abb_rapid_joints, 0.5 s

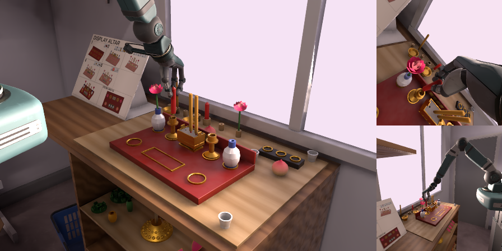R joints 7 38 112 -8 -2, 620 -54 184, 1 -2 -100, 100 -10 2, 8, tips 15 34 124, 24 56 126, 6 58 125. Torso joints 828. Base. Camera -196 -553 509, 80 43 -42, 48 -88 1
MoveAbsJ [6.9,37.6,112.3,-7.7,-1.7], vmax, fine, tool0;
g_MoveTo 7.8;
Set_thumb [15.1,34.0,124.2];
Set_index [24.3,55.6,125.7];
Set_middle [6.2,58.1,125.2];
Set_torso [828.3];
Set_base [0.0,0.0,0.0];

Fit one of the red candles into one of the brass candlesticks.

MoveAbsJ [7.2,37.2,113.8,-8.4,-2.0], vmax, fine, tool0;
g_MoveTo 0.0;
Set_thumb [16.1,40.8,122.3];
Set_index [23.3,51.1,125.0];
Set_middle [6.1,55.5,124.2];
Set_base [-0.1,0.0,0.0];
